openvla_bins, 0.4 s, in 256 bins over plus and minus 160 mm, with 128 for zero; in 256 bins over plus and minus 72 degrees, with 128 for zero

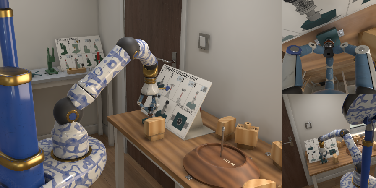R 46 83 1731, 0 95 33, -39 30 -87, 20, tips 0 -20 131, 16 8 132, -12 10 131. Base. Camera 719, 0 -95 -32

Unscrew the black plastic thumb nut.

130 127 127 128 128 128 9 128 124 130 133 133 133 123 130 132 128 128 128
